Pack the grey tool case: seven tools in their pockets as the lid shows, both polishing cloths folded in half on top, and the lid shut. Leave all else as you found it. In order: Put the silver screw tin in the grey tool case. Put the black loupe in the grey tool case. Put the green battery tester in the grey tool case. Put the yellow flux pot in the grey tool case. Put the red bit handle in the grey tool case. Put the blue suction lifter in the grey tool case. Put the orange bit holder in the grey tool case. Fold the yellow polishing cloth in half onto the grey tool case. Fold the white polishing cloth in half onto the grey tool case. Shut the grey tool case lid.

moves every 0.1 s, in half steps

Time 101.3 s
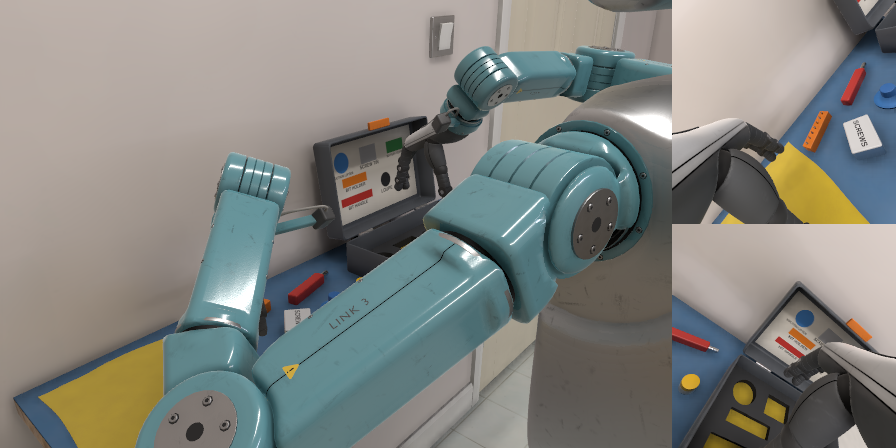C523 R534579472500600500444500583096t515488623i521606624m504606625e609536492 L465596411500600500556500417096t515512623i521394624m504394625e478573322

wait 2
R500502500 L500502500
Re502496497 Le504494498
Re503490495 Le508490496
R500500500e505488493 Le510488497
Re505488493 Le511488495
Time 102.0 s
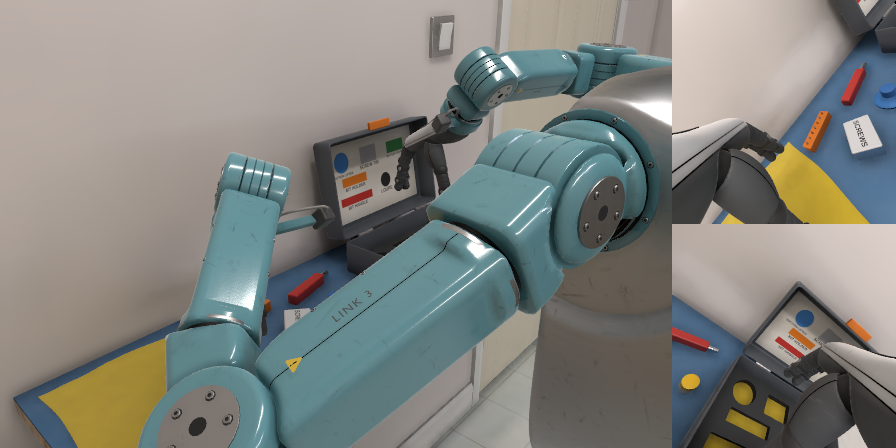C523 R534579472500600500444500583096t515488623i521606624m504606625e610534491 L465596411500600500556500417096t515512623i521394624m504394625e479571322

Re506486492 Le513486495
Re507484490 Le513482495
R500502500e507480490 L500502500e516480494
Re507480490 Le516480494
Re507478490 Le518480496
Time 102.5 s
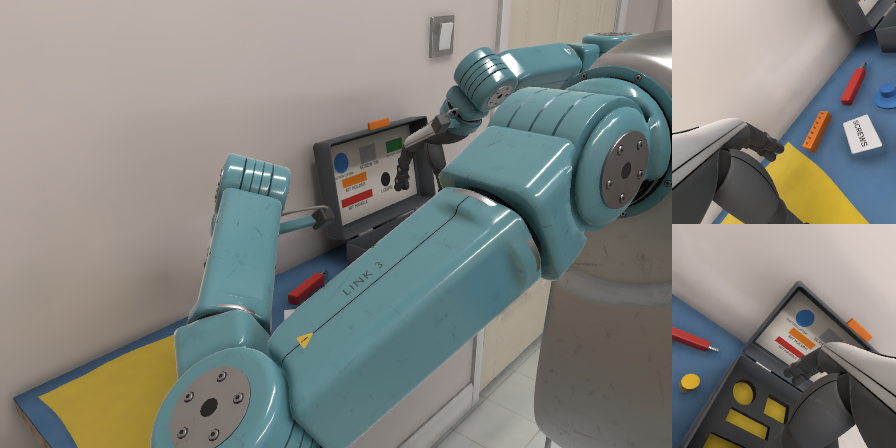C523 R534579473500600500444500583096t515488623i521606624m504606625e611529489 L465596411500600500556500417096t515512623i521394624m504394625e483567321

Re505480489 Le518478496
Re507478487 Le518476496
Re507478487 Le518476496
Re504476488 Le518476498
Re504476488 Le518476498
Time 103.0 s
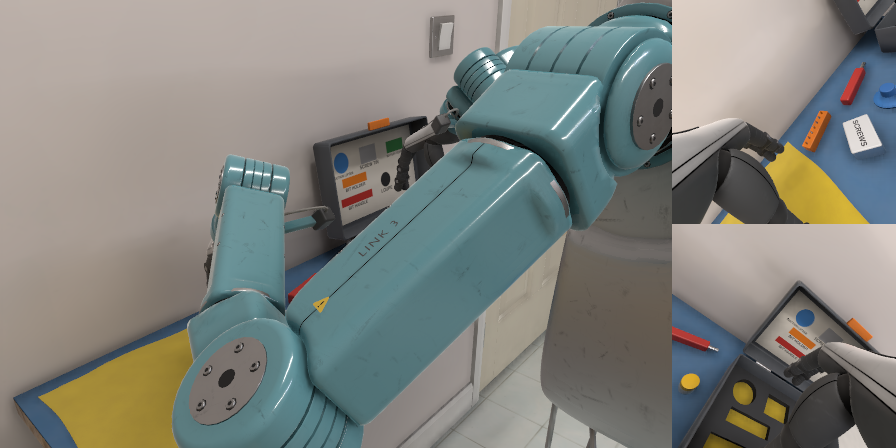C523 R534579472500600500444500583096t515488623i521606624m504606625e613524485 L465596411500600500556500417096t515512623i521394624m504394625e487560320

Re504478488 Le518474498
R501500498e504478488 Le518474498
Re504476488 Le517474500
Re502478487 L500498500e517474500
Re504480488 Le514476500
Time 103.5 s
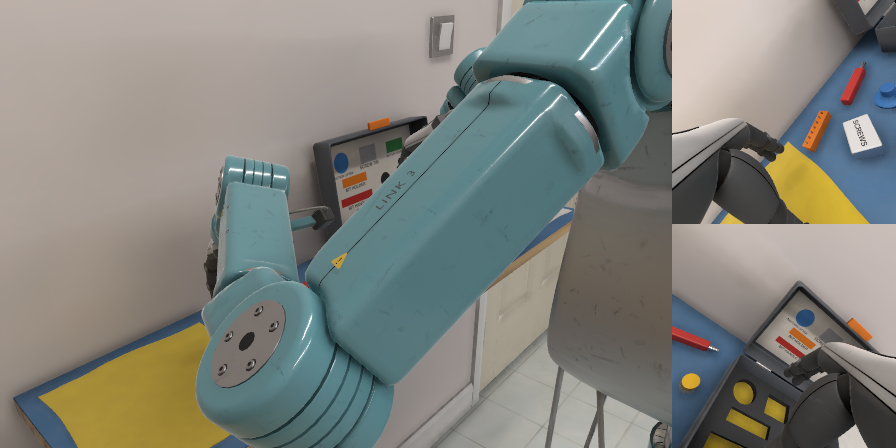C523 R534579472500600500444500583096t515488623i521606624m504606625e614518482 L465596411500600500556500417096t515512623i521394624m504394625e492554320

Re503482490 Le512480501
R500498500e501486491 Le510484500
Re500488493 Le509486501
L500498500
Re500494497 Le504492501
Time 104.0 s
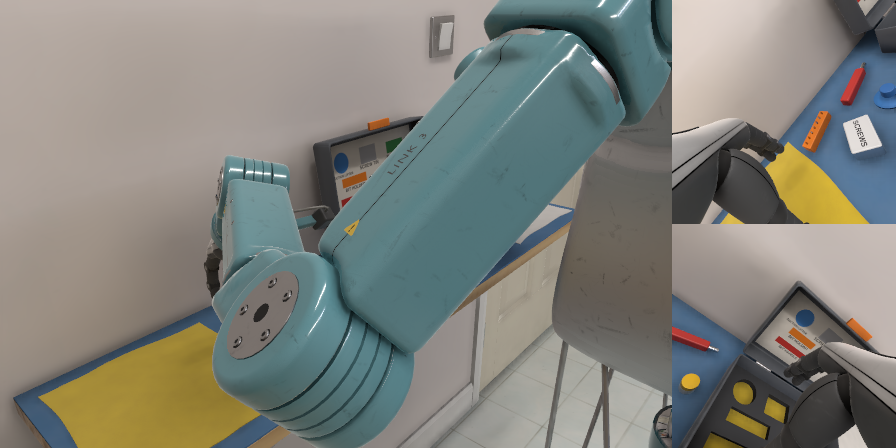C523 R534579472500600500444500583096t515488623i521606624m504606625e614514480 L465596411500600500556500417096t515512623i521394624m504394625e494550320

hold
hold
hold
hold
hold
R501500496497500500500
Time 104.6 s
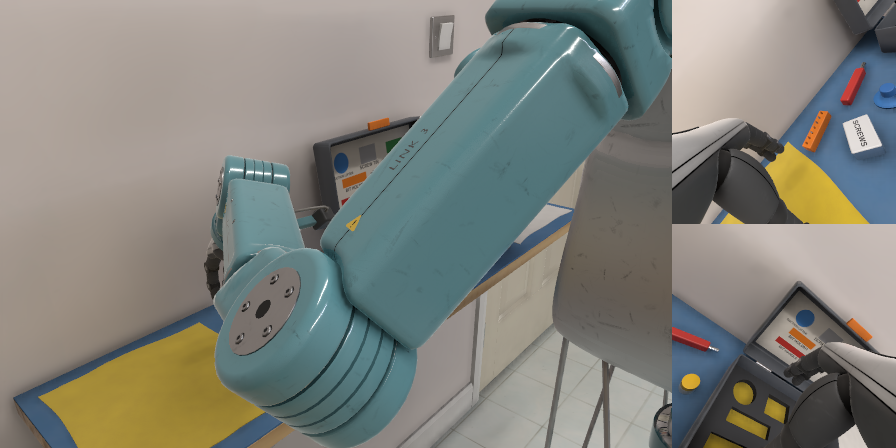C523 R534579472500600500444500583096t515488623i521606624m504606625e614514480 L465596411500600500556500417096t515512623i521394624m504394625e495549320

R499506487489502502500
R501514474478504504500
R499518460467506506500
R498520444455508507500
R496518433443512511500
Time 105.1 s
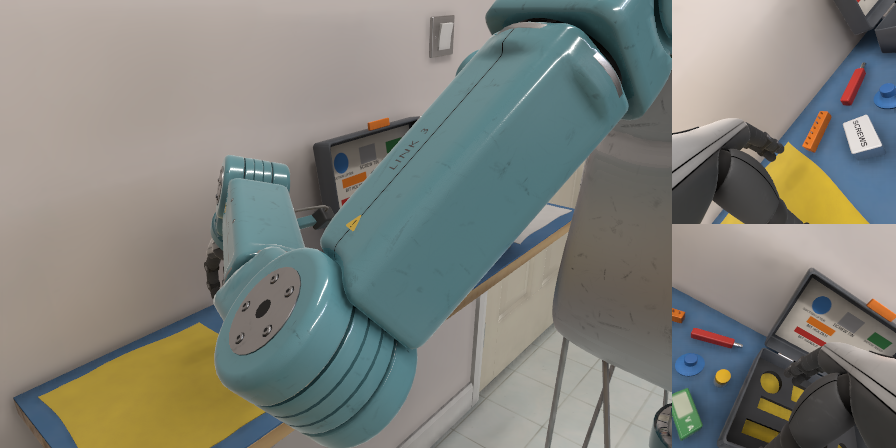C523 R533582463496597477447517583096t515488623i521606624m504606625e616518480 L465596411500600500556500417096t515512623i521394624m504394625e495549320

R493508421431518514500
R487494415420524519500
R481474413410530522500
R477448419400538527500
R472420436390548527500
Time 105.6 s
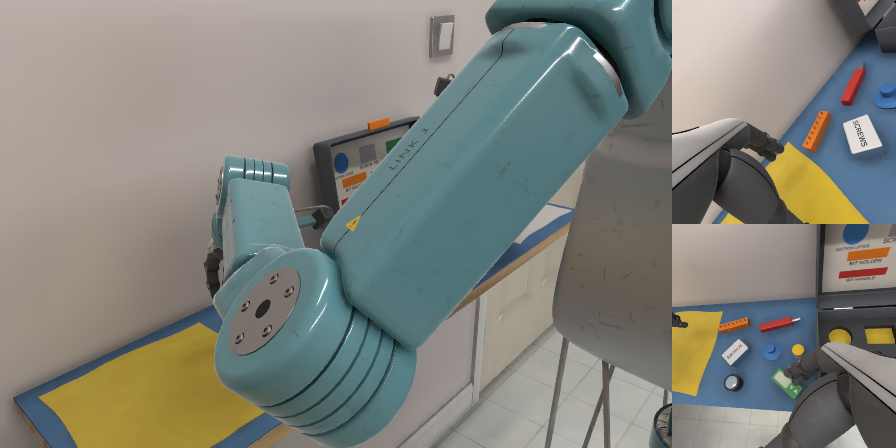C523 R528576439469554422458565563096t515488623i521606624m504606625e626532478 L465596411500600500556500417096t515512623i521394624m504394625e495549320

R474396464378558526500e561558480
R477376498368566523500e565554478
R488366541357570521500e570552474
R505370582348572517500e574552469
R525390623340572514500e576546466
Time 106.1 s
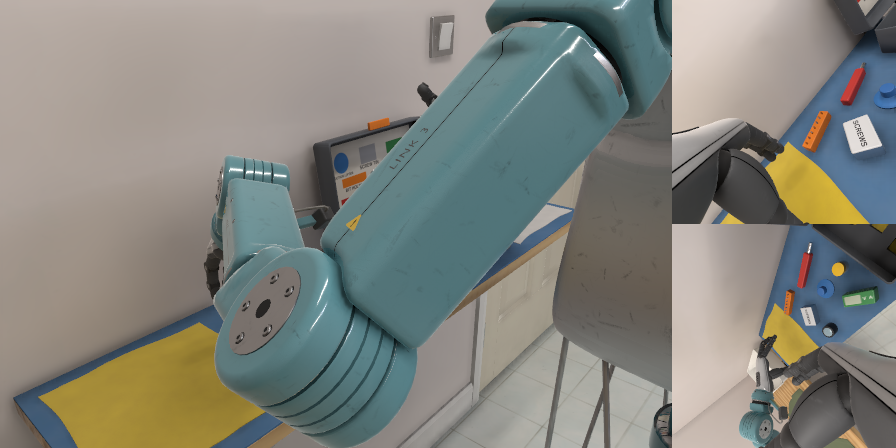C523 R522541444424454454457589484096t515488623i521606624m504606625e642545472 L465596411500600500556500417096t515512623i521394624m504394625e495549320

R549424651334568512500
R573464666333564513500
R593506665335562515500
R608544651339560515500
R621576626344558519500
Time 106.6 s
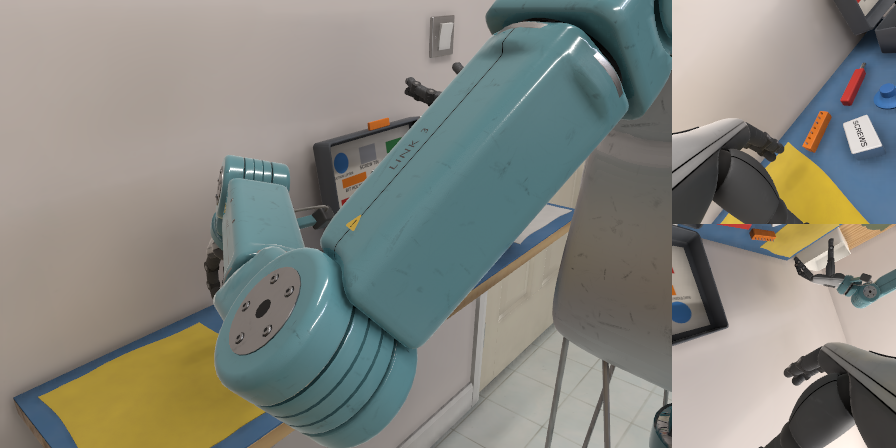C523 R540534486434463566426518436096t515488623i521606624m504606625e663553462 L465596411500600500556500417096t515512623i521394624m504394625e495549320

R631600596353558520500e571510455
R632612563361560519500e568500460
R629612533372560517500e563492464
R624606505384560515500e558490468
R616596485397558510500e553486471
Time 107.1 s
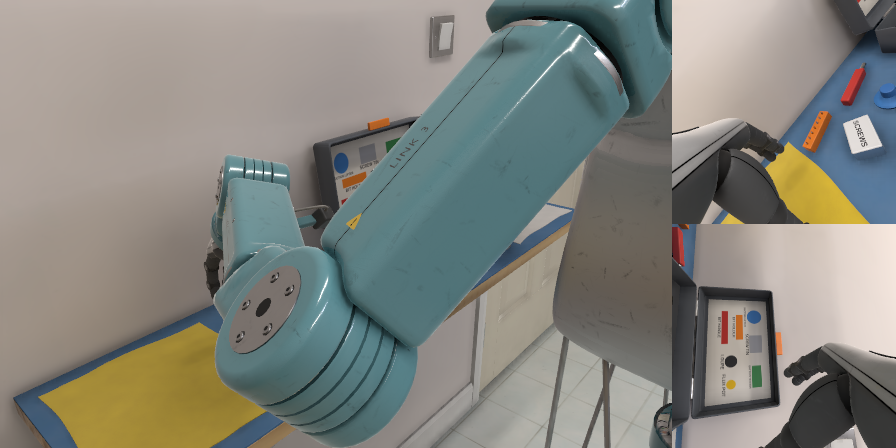C523 R578567504479566572411457514096t515488623i521606624m504606625e680552452 L465596411500600500556500417096t515512623i521394624m504394625e495549320

R607582471409556506500e547484475
R595566460420552505500e541482480
R583552456433548501500e536484484
R570540457445542498500e529486487
R558530460457534499500e523486489
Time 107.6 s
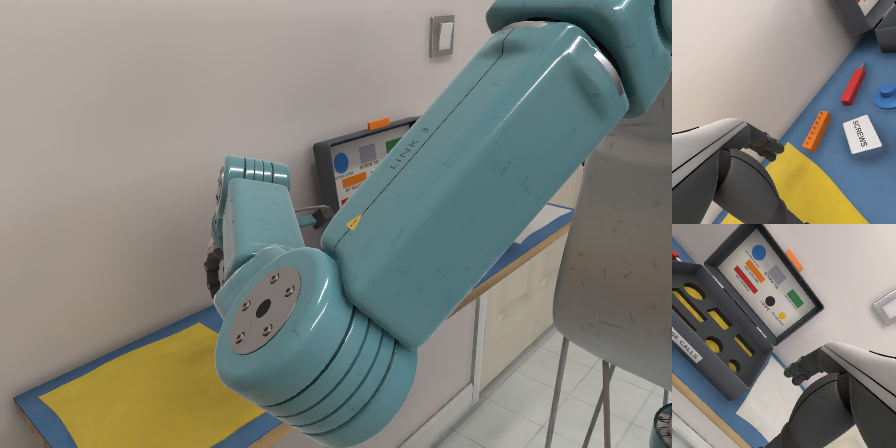C523 R602585493497598519433484572096t515488623i521606624m504606625e691548447 L465596411500600500556500417096t515512623i521394624m504394625e495549320

R544520465467526498500e519488491
R530512475475518497500e511490495
R518506486485512497500e506494499
hold
hold
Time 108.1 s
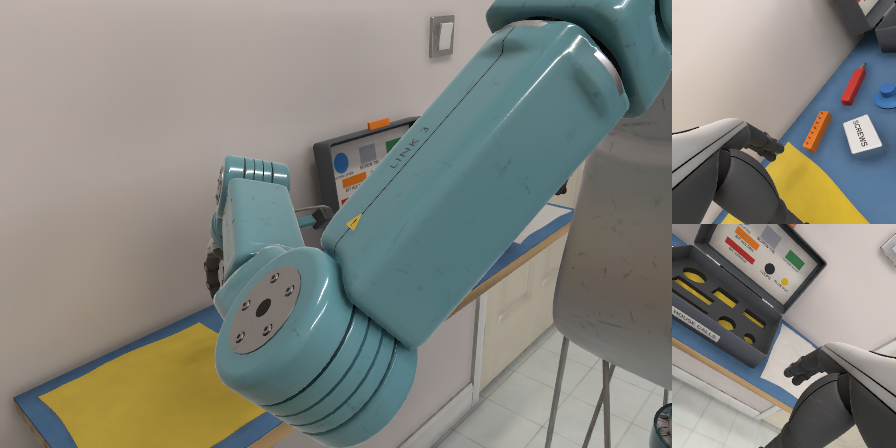C523 R610588486500600500445500583096t515488623i521606624m504606625e694545446 L465596411500600500556500417096t515512623i521394624m504394625e495549320

hold
R500500500
hold
Li499500500m500504500
Li498500500m500524497
Li496500500m501550480
Li495500500m502555456
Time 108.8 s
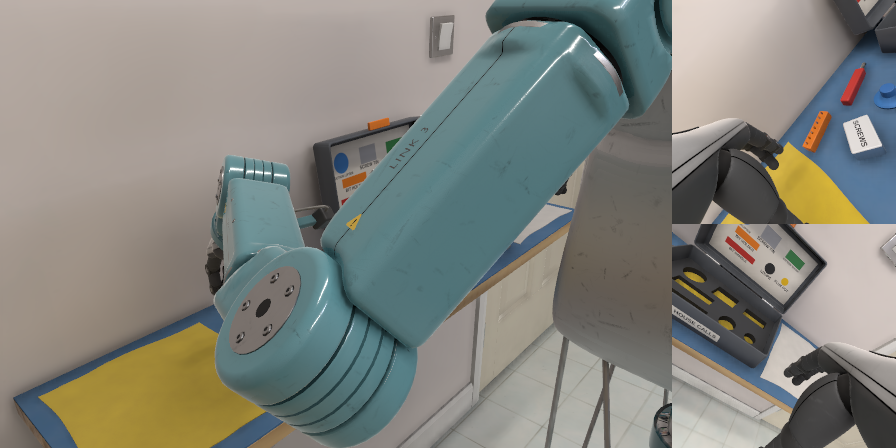C523 R610588486500600500444500583096t515488623i521606624m504606625e694545446 L465596411500600500556500417095t515512623i520394624m504410624e495549320

Lm501534457
Lm501513473
hold
Lm501501494
hold
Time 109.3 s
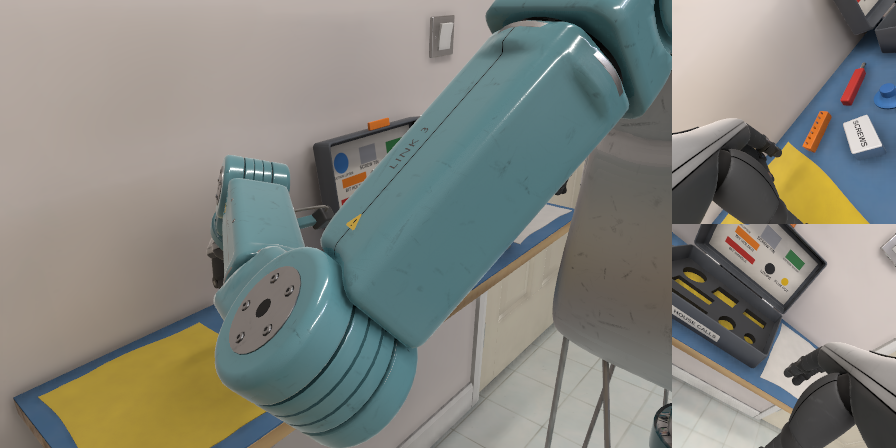C523 R610588486500600500444500583096t515488623i521606624m504606625e694545446 L465596411500600500556500417071t515512623i515396624m506456577e495549320

Lm500500497 B503495503
B509486509
B516474516
B522464522
B527456527
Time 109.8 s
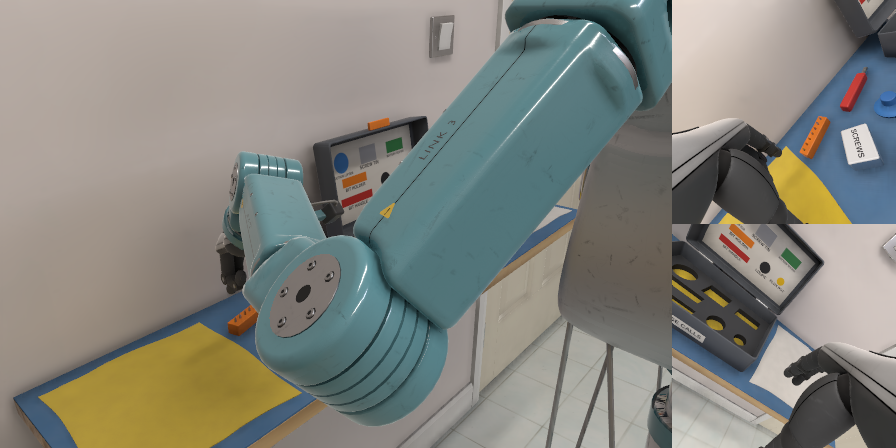C523 R609588497500600500441500581096t515488623i521606624m504606625e695545461 L468596416500600500559500419071t515512623i515396624m506456574e502549326

B531450530
B533448531
B532449531
B530452530
B526458526
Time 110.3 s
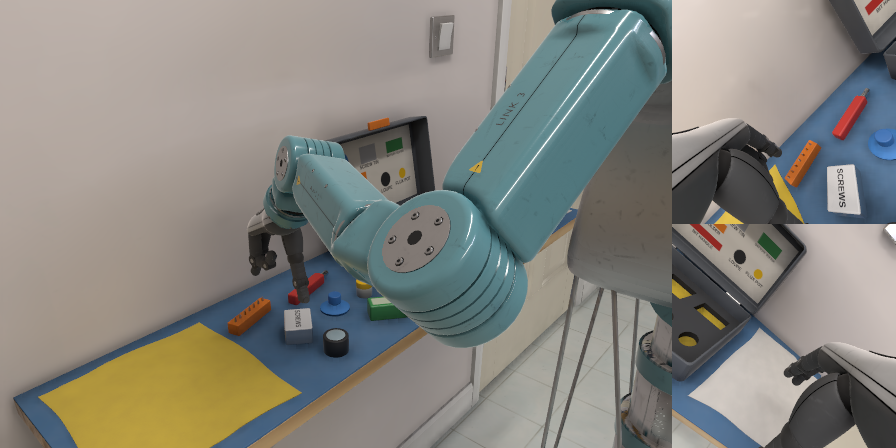C523 R607588528500600500432500573096t515488623i521606624m504606625e697545501 L476596430500600500568500427071t515512623i515396624m506456574e520549345

B521467521
B514477514
B507488507
hold
hold
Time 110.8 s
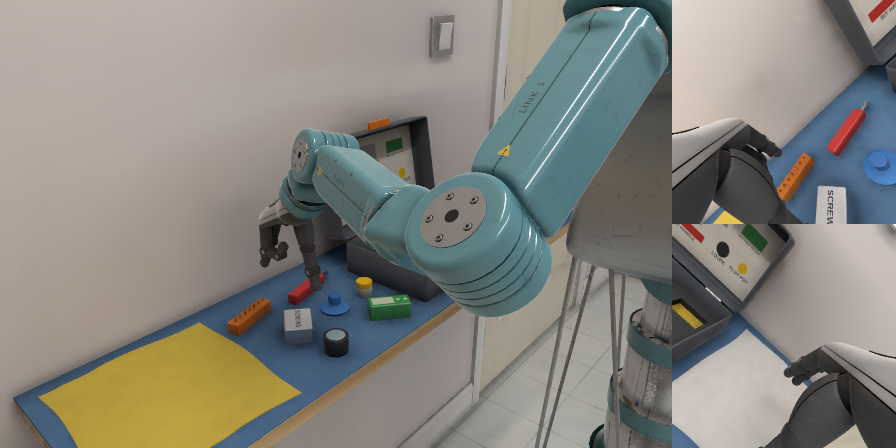C523 R605588540500600500428500570096t515488623i521606624m504606625e696545517 L478596436500600500572500430071t515512623i515396624m506456574e526549353

hold
hold
hold
hold
hold
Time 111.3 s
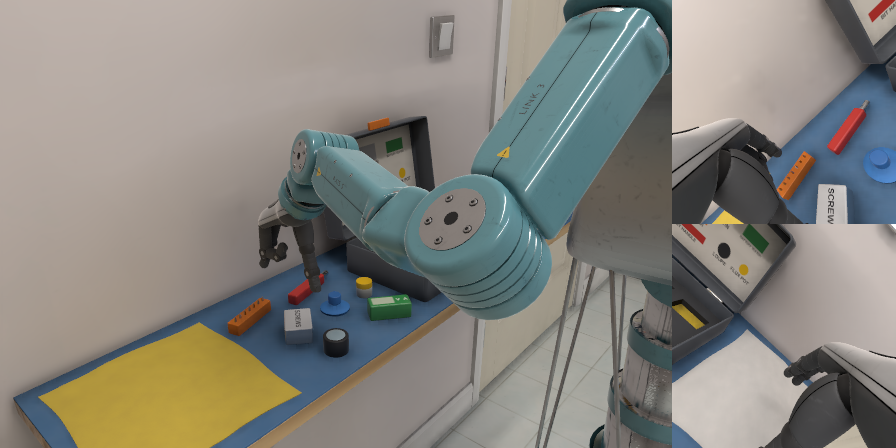C523 R605588539500600500429500570096t515488623i521606624m504606625e696545517 L478596436500600500571500430071t515512623i515396624m506456574e526549353

E501500
E507502
E512503
E512503
hold
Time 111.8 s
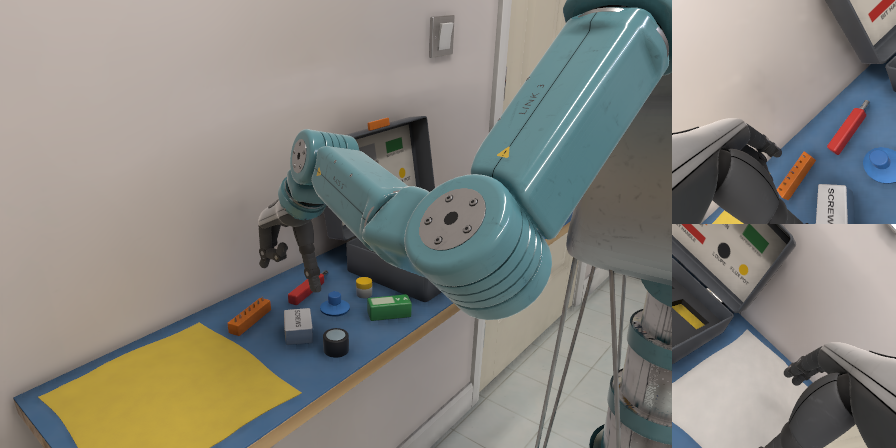C523 R605588539500600500429500570096t515488623i521606624m504606625e696545517 L478596436500600500571500430071t515512623i515396624m506456574e526549353

hold
hold
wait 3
L497494503500508500500t500499501i500503501
L494490505500518500500t500493501i500508501
L491496502500528500500t500489502i500513501
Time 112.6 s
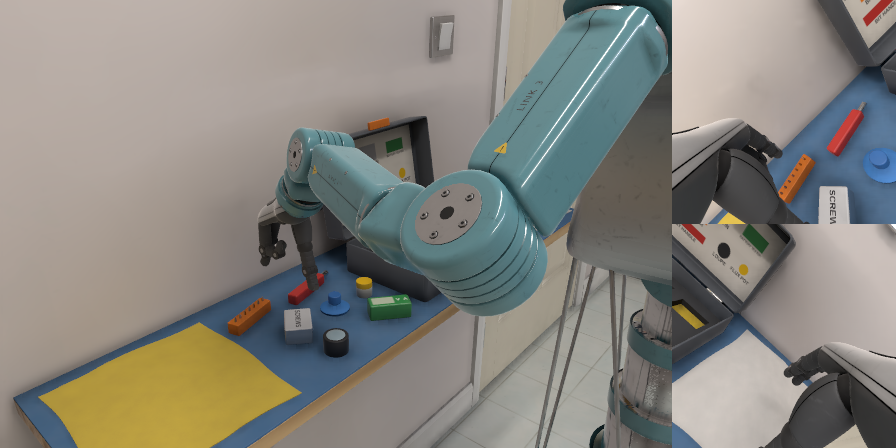C523 R605588539500600500429500570096t515488623i521606624m504606625e696545517 L478595436500600500567500426068t515511623i515400626m506456574e525547353

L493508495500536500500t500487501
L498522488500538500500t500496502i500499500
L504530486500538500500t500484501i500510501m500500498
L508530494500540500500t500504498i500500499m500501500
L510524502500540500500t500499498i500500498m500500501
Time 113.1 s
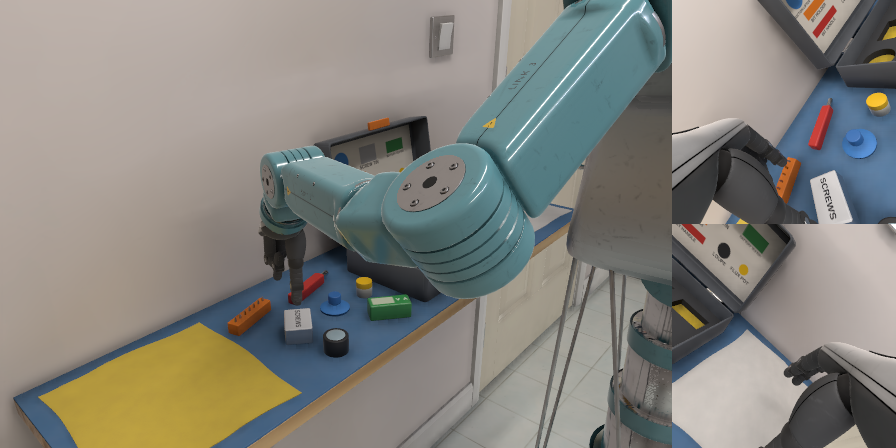C523 R605588539500600500429500570096t515488623i521606624m504606625e696545517 L478600434500600500539500408044t515494626i515414628m506456573e521542350

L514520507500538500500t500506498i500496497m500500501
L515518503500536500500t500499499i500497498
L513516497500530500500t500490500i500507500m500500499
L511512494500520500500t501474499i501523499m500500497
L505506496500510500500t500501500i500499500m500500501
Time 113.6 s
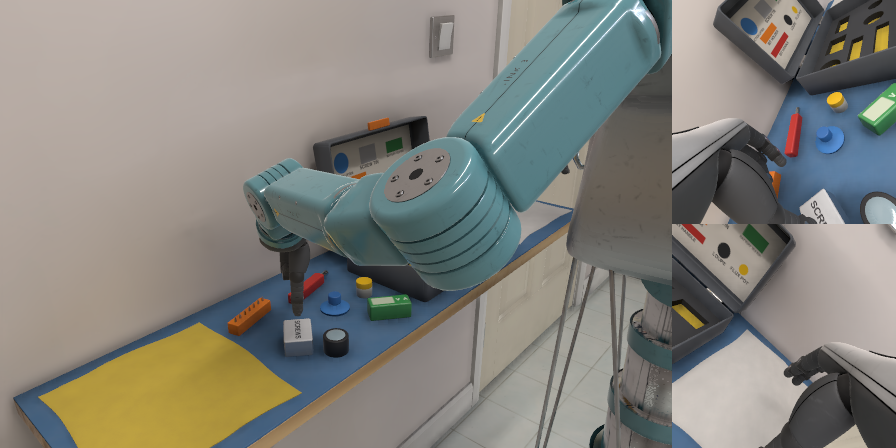C523 R605588539500600500429500570096t515488623i521606624m504606625e696545517 L481604435500600500512500401036t515488625i516418626m506456573e519541352

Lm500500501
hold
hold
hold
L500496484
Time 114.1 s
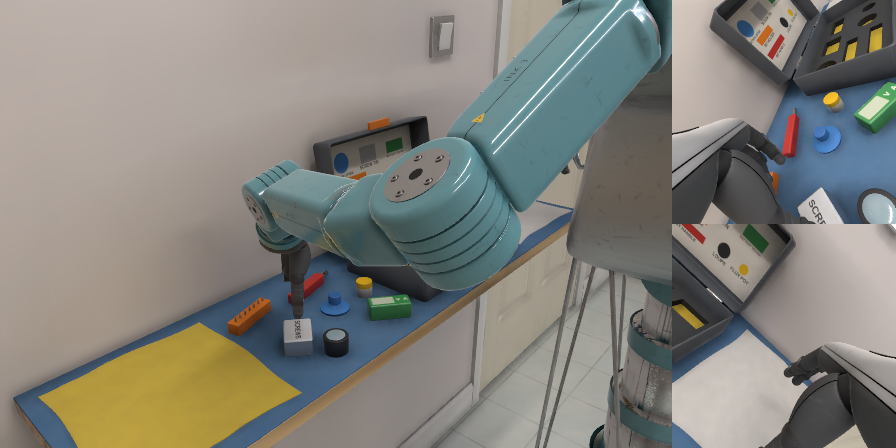C523 R605588539500600500429500570096t515488623i521606624m504606625e696545517 L481605434500600500510500401048t515497624i515410625m506457574e519541352

L498494470500502500500
L501500463
L501506470
L502506483
hold
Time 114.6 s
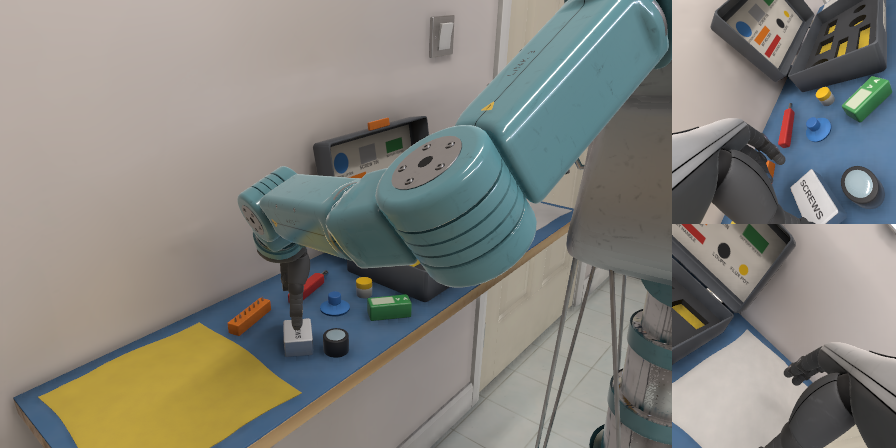C523 R605588539500600500429500570096t515488623i521606624m504606625e696545517 L481605428500600500509500400049t515497624i515410625m506457574e520538347

hold
hold
L500522500
L502544499
L500552500
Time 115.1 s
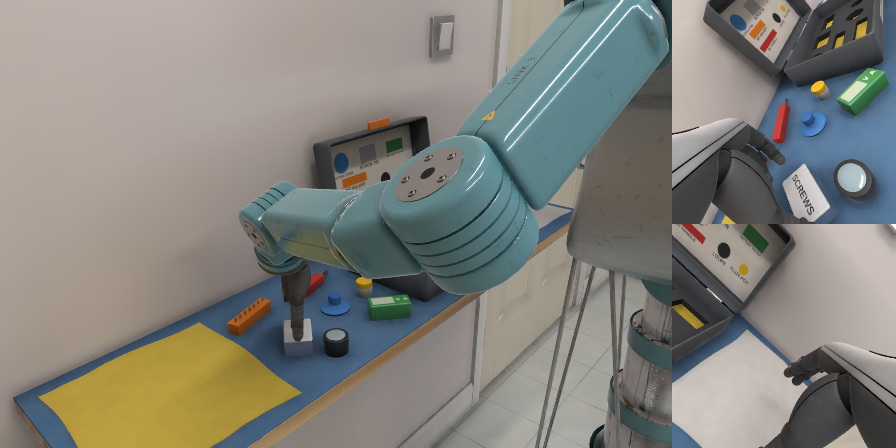C523 R605588539500600500429500570096t515488623i521606624m504606625e696545517 L481610427500600500509500400049t515497624i515410625m506457574e521540348

L500544500
L500528500
hold
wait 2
Lt500494500i500506500
Lt500488500i500512500
